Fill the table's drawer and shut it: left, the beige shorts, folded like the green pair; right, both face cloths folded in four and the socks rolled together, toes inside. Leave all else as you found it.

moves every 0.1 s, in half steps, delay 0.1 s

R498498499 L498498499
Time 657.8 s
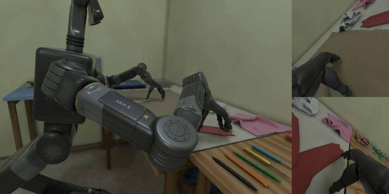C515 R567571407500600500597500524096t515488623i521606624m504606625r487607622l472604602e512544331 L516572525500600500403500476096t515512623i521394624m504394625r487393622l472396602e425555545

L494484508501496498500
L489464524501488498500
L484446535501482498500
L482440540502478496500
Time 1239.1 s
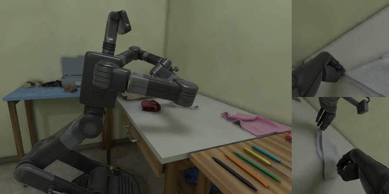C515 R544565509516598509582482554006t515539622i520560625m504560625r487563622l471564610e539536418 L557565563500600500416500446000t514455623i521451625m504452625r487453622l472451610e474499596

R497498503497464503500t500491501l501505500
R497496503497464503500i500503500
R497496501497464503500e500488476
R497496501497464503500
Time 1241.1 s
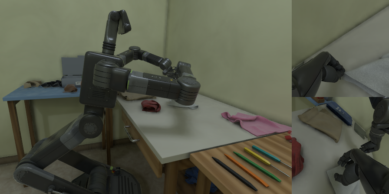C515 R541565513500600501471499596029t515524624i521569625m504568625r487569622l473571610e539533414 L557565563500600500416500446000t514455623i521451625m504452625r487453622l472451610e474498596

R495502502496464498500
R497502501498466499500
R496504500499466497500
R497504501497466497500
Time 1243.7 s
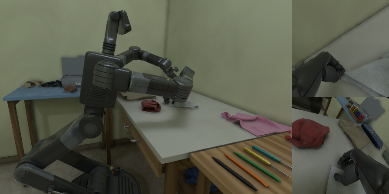C515 R540576514504600497416505554029t515524624i521569625m504568625r487569622l473571610e537536432 L557565563500600500416500446000t514455623i521451625m504452625r487453622l472451610e474499596

R496502498
R496502498
R496502498
R496500498
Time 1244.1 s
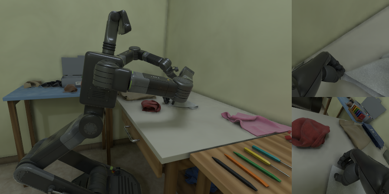C515 R540576514505600497416506554029t515524624i521569625m504568625r487569622l473571610e537536432 L557565563500600500416500446000t514455623i521451625m504452625r487453622l472451610e474499596

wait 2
Rt500501500
R499502497
hold
R499502497t501501500
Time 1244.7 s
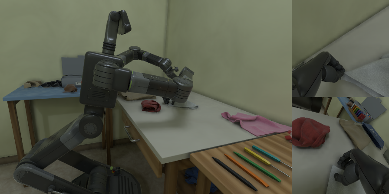C515 R540577514505600497416506554029t515524624i521569625m504568625r487569622l473571610e537536432 L557565563500600500416500446000t514455623i521451625m504452625r487453622l472451610e474499596

hold
R498502499
hold
R497504497
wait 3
Rt501505500i500495500m500496500r500494500l500495500
hold
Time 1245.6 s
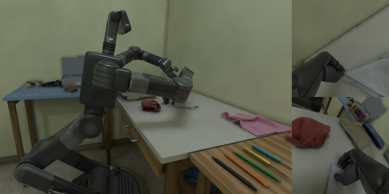C515 R540577514505600497416506554029t515524624i521569625m504568625r487569622l473571610e537537432 L557565563500600500416500446000t514455623i521451625m504452625r487453622l472451610e474499596

Ri500495500m500496500r500494500l500495500
Rt500505500i500495500m500496500r500494500l500494500
Rt500505500i500495500m500496500r500494500l500494500
Rt500506500i500494500m500496500r500494499l500494500
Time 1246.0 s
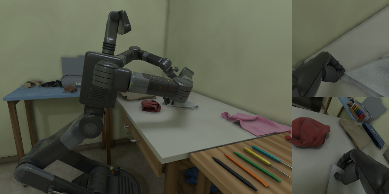C515 R540577514505600497416506554021t515527625i521562626m504563625r487562622l472565610e537537432 L557565563500600500416500446000t514455623i521451625m504452625r487453622l472451610e474499596

Rt501507500i500494500m500496501r500494499l500494500
R501504498t501502499i500494499m500496500r500494500l500494500
R502504496i500493499m500495500r500495500l500494500
R502502495i500494500m500494500r500494500l500494500
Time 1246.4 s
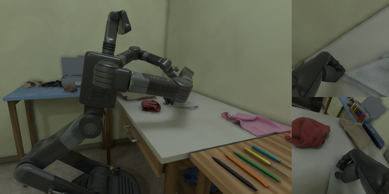C515 R540577514505600497416506554012t515530625i521556626m504558626r487554622l472557610e537536432 L557565563500600500416500446000t514455623i521451625m504452625r487453622l472451610e474499596

R502502495m500495500r500494500l501494499
R503502493i500495499m500494500
R503504493m500494500r501497499
R505504494500500500500m500494500
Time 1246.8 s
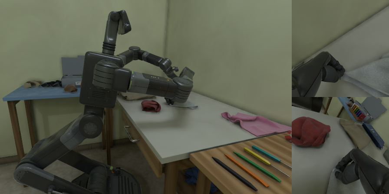C515 R540577513505600497416506554006t515530624i521550626m504552626r487549622l473549609e537537432 L557565563500600500416500446000t514455623i521451625m504452625r487453622l472451610e474499596

R505504494t501513497i499493497m500497497
R505504494t503525492i498487494m500495496
R505502494t504533487i498484492m501493495
R503502493
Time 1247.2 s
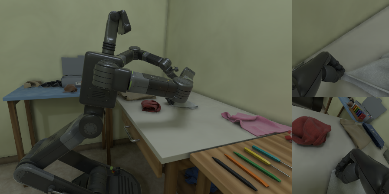C515 R541577513505600497416506554000t515537623i522544623m504548624r488547622l473549609e537537432 L557565563500600500416500446000t514455623i521451625m504452625r487453622l472451610e474499596

R502504495m501492497
Rt505522489m500492496
R502504496i497485492
Rt505523489m498492496
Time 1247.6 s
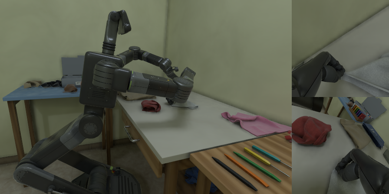C515 R542577512505600497416506554000t513543622i521545624m506547625r488547622l473549609e537537432 L557565563500600500416500446000t514455623i521451625m504452624r487453622l472451610e474499596

hold
Rm500491495
hold
Rt506521489m502491495
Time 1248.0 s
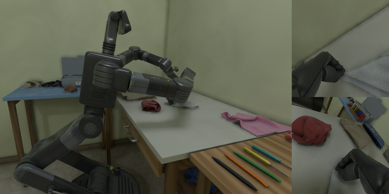C515 R542577512505600497416506554000t512545621i521545624m503547625r488547622l473549609e537537432 L557565563500600500416500446000t514455623i521451625m504452625r487453622l472451610e474499596

hold
hold
R504484495502504501500
R510472493501508503500
R512464492503508503500
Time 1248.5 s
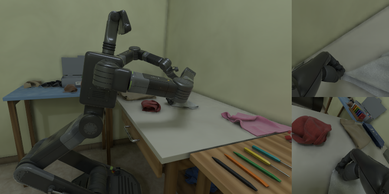C515 R542577512505600497417506555000t513545621i522545624m507549626r488547622l473549609e537536431 L557565563500600500416500446000t514455623i521451625m504452625r487453622l472451610e474499596

R511462494503508503500
R511460494503508503500
R511460494503510503500
R510464493503510503500
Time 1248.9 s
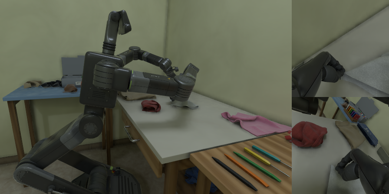C515 R545569511502600499420502560000t513545621i522545624m507549626r488547621l473549609e538534430 L557565563500600500416500446000t514455623i521451625m504452625r487453622l472451610e474499596

R509464495503508503500
R506476496i497487493m498491494r500502500l500501500
Ri498489494m498493495r500504500l500504500
hold
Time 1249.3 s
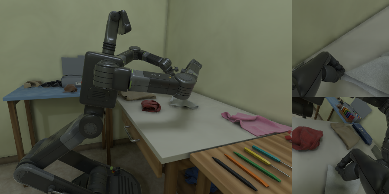C515 R547563511500600500423500564000t513546621i522545624m505548626r488547621l473549609e539531429 L557565563500600500416500446000t514455623i521451625m504452625r487453622l472451610e474499596

hold
R496502498500498500500t506517492i499491495m501495496r500502500l499502501
R496504498500494500500t505502498i501504500m500506500r499508501l499508501
R496506500500494500500t504485503i501516502m500513500r500514501l499511501
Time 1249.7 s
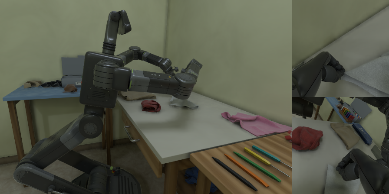C515 R547563511500600500423500564000t511547620i519545623m503550625r488551621l473553609e538531429 L557565563500600500416500446000t514455623i521451625m504452625r487453622l472451610e474499596

R494508499500494500500t504478505i501517502m500515500r500511500l500512500
R495510498502492501500t504480505i501513501m501511500r501508499
R496510498502492501500i501509500m501506500r500506500l501507499
R496510498500494500500r500504500
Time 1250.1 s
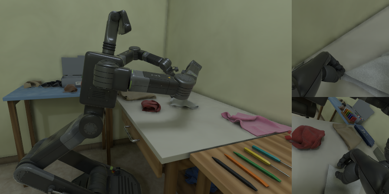C515 R546565511499600500420499560020t514529624i520562625m503566625r488564622l472566610e538532431 L557565563500600500416500446000t514455623i521451625m504452625r487453622l472451610e474499596

R496510498500494500500m500501500
R498512499502494501500
R498512499502494501500
R499514497
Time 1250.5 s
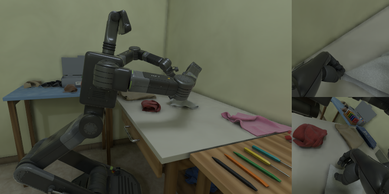C515 R546568511499600501417498556027t515526625i521567625m504568625r488568622l473570609e538534432 L557565563500600500416500446000t514455623i521451625m504452625r487453622l472451610e474499596

R497514497501498498500e500500500
R497516497
R499516497
R499522497
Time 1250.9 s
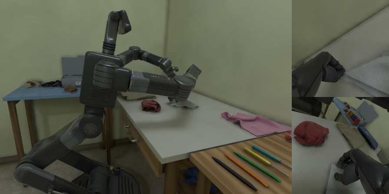C515 R546571511499600501416499554027t515526625i521567625m504568625r488568622l473570609e537534432 L557565563500600500416500446000t514455623i521451625m504452625r487453622l472451610e474498596

R499520497
hold
R499502497
R498498499500500500500
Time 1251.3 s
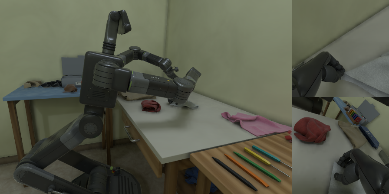C515 R546575511499600501416499554027t515526625i521567625m504568625r488568622l473570609e537537431 L557565563500600500416500446000t514455623i521451625m504452625r487453622l472451610e474499596

hold
hold
R499500497
R502500496
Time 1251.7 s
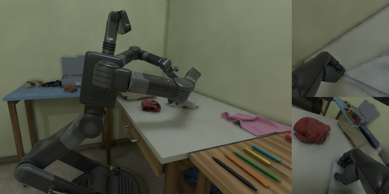C515 R546575511499600501416499554027t515526625i521567625m504568625r488568622l473570609e537537432 L557565563500600500416500446000t514455623i521451625m504452625r487453622l472451610e474498596

R502502496
R502502496
R501504498499500502500
R503502499
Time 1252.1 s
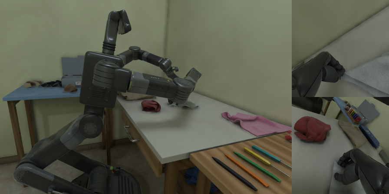C515 R547576511499600501416499554027t515526625i521567625m504568625r488568622l473570609e537537432 L557565563500600500416500446000t514455623i521451625m504452625r487453622l472451610e474498596

R501500498
hold
hold
R499500497
R499502497
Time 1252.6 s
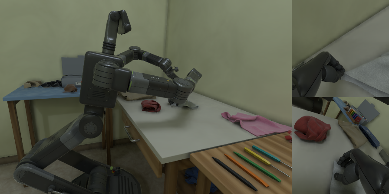C515 R547576511498600501416498554027t515526625i521567625m504568625r488568622l473570609e537537432 L557565563500600500416500446000t514455623i521451625m504452625r487453622l472451610e474498596

R498504499
R498506499
hold
Rt500500499
hold
Ri500501501
R497504497
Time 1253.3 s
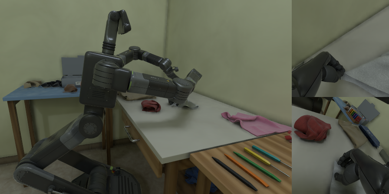C515 R547577511498600501416498554027t515526624i521567625m504568625r488568621l473570609e537537433 L557565563500600500416500446000t514455623i521451625m504452625r487453622l472451610e474499596

Rt500502500i500499500m500499500r500496500l500495500
Rt501507499i500497499m500498499r500494500l500494500
Rt501510498i500495498m500497499
Rt501507499
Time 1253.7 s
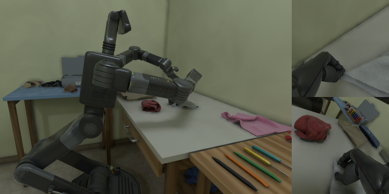C515 R547577511498600501416498554022t515529623i521565625m504566624r488564622l472566609e537538432 L557565563500600500416500446000t514455623i521451625m504452625r487453622l472451610e474499596

Rt500502500i500499500l500499500
Rt500498501i500501501m500500501r500499500l500499500
Rm500499501r500498500l500498500
Rt501508498i500495499m500497499
R499504497t502519494i499489497m500493498r500498500l500498500
Rt503526489i499485495m500491497r500498500
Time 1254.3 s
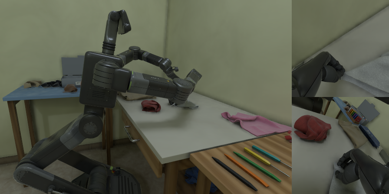C515 R547577511498600501416498554013t516535622i521562624m504564624r488561622l472563609e537538432 L557565563500600500416500446000t514455623i521451625m504452625r487453622l472451610e474498596

R499504497t503523490m500492498r500497500l500498500
Ri500487495m500493498
Ri500486495m501492498r500497500l500498500
Rt502520491i500485495r500497500l500498500
R496506498m501491497l500498500
R496504498t502522490i499485495r500497499l500498500
R496504498m500491497r500497499
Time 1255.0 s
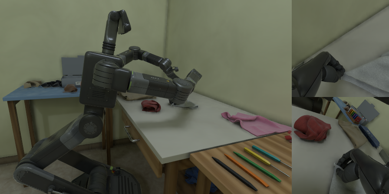C515 R547577511498600501416498554004t516541621i522559624m504561625r487558622l472559609e537538433 L557565563500600500416500446000t514455623i521451625m504452625r487453622l472451610e474498596

R496506500l500499500
R494506499t502523489i499485494r500497500l500499500
R494504499m500491496l500499500
R496504500i499485494
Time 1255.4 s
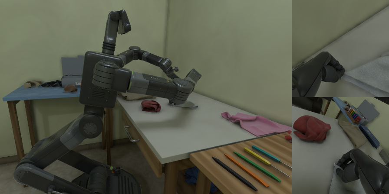C515 R546577511498600501416498554004t516540622i521558624m504560625r487557622l472557609e537538433 L557565563500600500416500446000t514455623i521451625m504452625r487453622l472451610e474498596

R496504500
R494506499m501491497
R496504500l500499500
Rr501498499
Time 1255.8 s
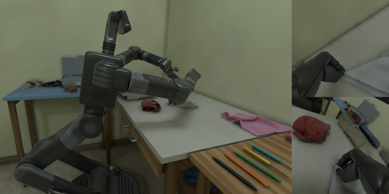C515 R546577512498600501416498554004t516540622i521558624m504559625r487556622l472557609e537538433 L557565563500600500416500446000t514455623i521451625m504452625r487453622l472451610e474499596

Rt503524489i499484494m500491496
R496506498
Rr500497499
Rt502525488m501490496l501499500
R499504497
hold
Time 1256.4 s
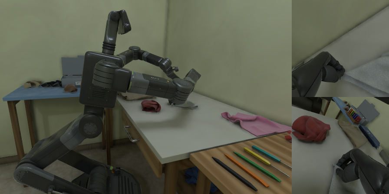C515 R546577512498600501416498554004t516540622i522558625m504559625r487555622l472555609e537538433 L557565563500600500416500446000t514455623i521451625m504452625r487453622l472451610e474498596

hold
R502488495501504498500 L499494497
R508470493501510498500 L498490495
R510458493500512500500i498483493 L498488495
R510454493500512500500 L496488494
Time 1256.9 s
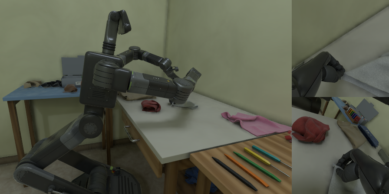C515 R547575512499600501418498557003t516541622i522558625m504559625r487555622l473555609e537537432 L557565563500600500416500446000t514455623i521451625m504452625r487453622l472451610e474498596

R508456493500512500500 L497490497
R509456491500512500500t503525488 L497490497
R510456493500512500500 L497490497
R510458493501512498500m500490496 L498490495
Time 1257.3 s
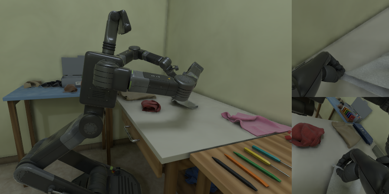C515 R549566510499600501423498564003t516541622i521558625m504559625r487555622l473555609e538533430 L557563562500600500416500446000t514455623i521451625m504452625r487453622l472451610e474498596

R505472494r500497499 L497492497
R500488496l500499500
hold
R498498499
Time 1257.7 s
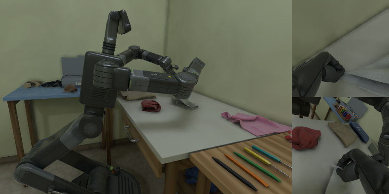C515 R550560510499600501426499568002t515541622i521558625m504558626r487555622l473554609e539530428 L557562562500600500416500446000t514455623i521451625m504452625r487453622l472451610e473497596

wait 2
Rr501506499l500506500
Rr502506499l499510502
Rr502507499l499512502
Rr501509501l500512501
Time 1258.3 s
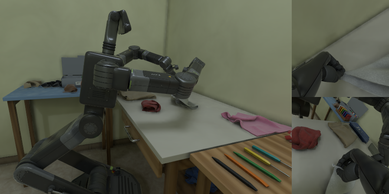C515 R550560510499600501426499568002t515541622i521558625m504559626r488560622l472560610e539530428 L557562562500600500416500446000t514455623i521451625m504452625r487453622l472451610e473497596

Rr500510501l500512500
Rr499510501l501513499
Rr499509500l502510499
Rr499509500
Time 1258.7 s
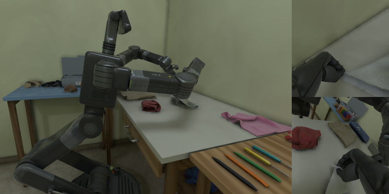C515 R550560510499600501426499568002t515541622i521558625m504559626r488571622l472576611e539530428 L557562562500600500416500446000t514455623i521451625m504452625r487453622l472451610e473497596

Rr500510500l501503500
Rr500510499l500502500
Rl500503500
Rl500503500
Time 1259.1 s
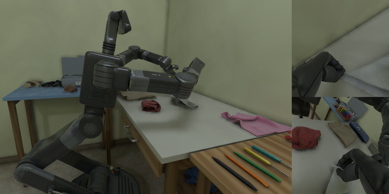C515 R550560510499600501426499568002t515541622i521557625m504559626r488584622l474582610e539530428 L557562562500600500416500446000t514455623i521451625m504452625r487453622l472451610e473497596

Rt499503501i500492498m500506499l500503500
Rm501507499l499504499
Rm501507499l499504499
Rm500508500
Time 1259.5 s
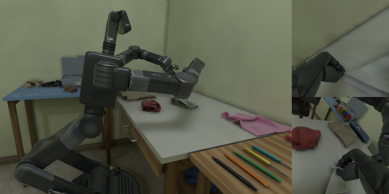C515 R550560510499600501426499568006t515539624i521556625m504564625r488587621l473587610e539530428 L557562562500600500416500446000t514455623i521451625m504452625r487453622l472451610e473497596

Rm500509501
Rm500510501
Rm500510500
Rm500509500
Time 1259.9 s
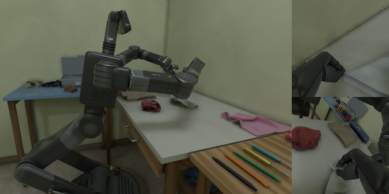C515 R550560510499600501426499568011t514539625i521555625m504575626r488587621l472590609e539530428 L557562562500600500416500446000t514455623i521451625m504452625r487453622l472451610e473497596

Rm500509500
hold
hold
hold
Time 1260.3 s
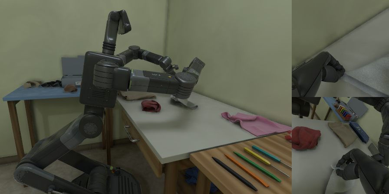C515 R550560510499600501426499568017t514539625i521555625m504586626r488587621l472590609e539530428 L557562562500600500416500446000t514455623i521451625m504452625r487453622l472451610e473497596

R501488494500504500500 L496490498
R504476491500506500500 L495482498
R506470487500506500500 L495476498
R504472486500506500500e504482491 L493478497
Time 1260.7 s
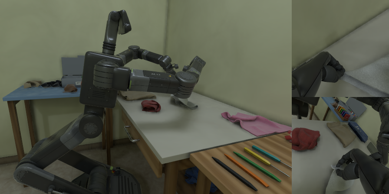C515 R551557509499600501428499570017t514539625i521555625m504587626r488587621l472590609e539530428 L556560562500600500416500446000t514455623i521451625m504452625r487453622l472451610e473497596

R504472486500508500500e503482488 L492478499
R506472487500508500500e503484493 L494478499
R505470489500506500500e502486495 L495476498
R505474489499506502500e502486496 L495478498
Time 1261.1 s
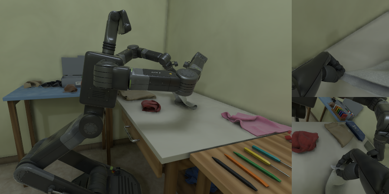C515 R553552507499600501432499573017t514539624i521555625m504587626r488587621l472590609e540526425 L555556562500600500416500446000t514455623i521451625m504452625r487453622l472451610e471496596

R505472489500508500500 L494478499
R506472487500508500500 L494478499
R502482490
hold
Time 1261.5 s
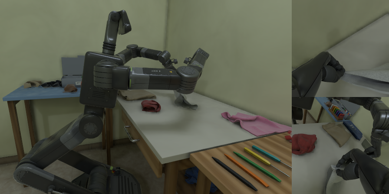C515 R554547505499600501436499577017t514539624i521555625m504587626r488587621l472590609e540523423 L554552562500600500416500446000t514455623i521451625m504452625r487453622l472451610e470495596

L498498499
hold
hold
hold
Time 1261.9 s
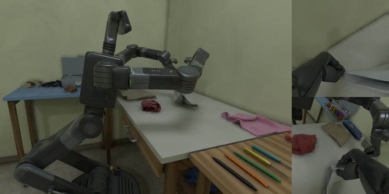C515 R554547505499600501436498577017t514539624i521555625m504587626r488587621l472590609e540523423 L554552562500600500416500446000t514455623i521451625m504452625r487453622l472451610e470495597

hold
hold
R498488499 L499488497
R498478504 L498478495
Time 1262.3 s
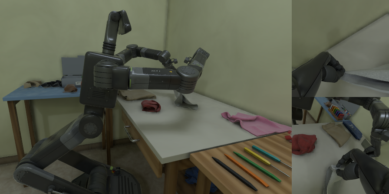C515 R554547505499600501436499577017t514539624i521555625m504587626r488587621l472590609e540523423 L554552562500600500416500446000t514455623i521451625m504452625r487453622l472451610e470495597

R498472505 L498472495
R496474505 L498472495
R498474504 L499472493
R498476504 L497474492e501486494
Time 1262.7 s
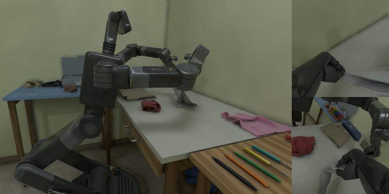C515 R554542506499600501436499577017t514539624i521555625m504587626r488587621l472590609e540520425 L554547561500600500416500446000t514455623i521451625m504452625r487453622l472451610e469493596

R497484501 L498482495e500488496
hold
R498496499
hold
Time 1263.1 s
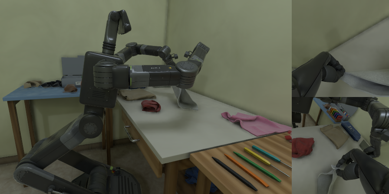C515 R554539507499600501436499577017t514539624i521555625m504587626r488587621l472590609e539518427 L554544561500600500416500446000t514455623i521451625m504452625r487453622l472451610e469491595

hold
R497498497
Rt499494500i500506501
hold
